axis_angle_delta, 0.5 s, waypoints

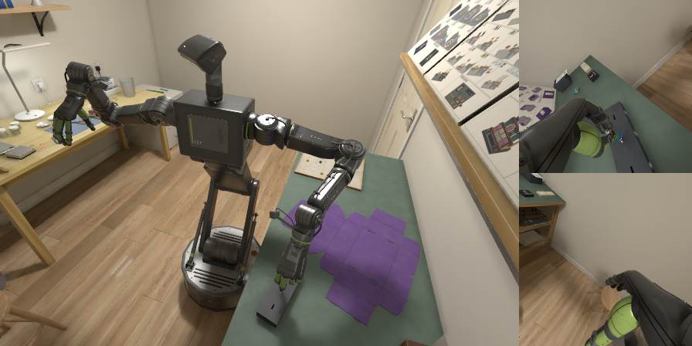R 255 -440 342, 0 0 -100, 100 0 0, 96, tips 15 -12 123, 21 106 124, 4 106 125, -13 107 122, -28 104 102. L 452 393 96, 0 1 -100, -98 20 0, 6, tips 16 -37 124, 23 -58 125, 6 -58 125, -10 -42 56, -22 -41 51. Base. Camera 904 384 835, -78 -16 -60, -25 97 6

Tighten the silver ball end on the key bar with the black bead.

right position: 0.0 0.0 0.0
left position: 0.1 0.1 -0.1; rotation: 0.00 0.00 -1.00 38.3; gripper: 0.0; thumb: -0.1 -1.0 -0.3; index: -0.1 0.4 -0.1; middle: 0.0 0.4 -0.2; ring: -0.1 0.0 -0.1; little: 0.0 0.0 0.0
base: 0.0 0.0 0.0
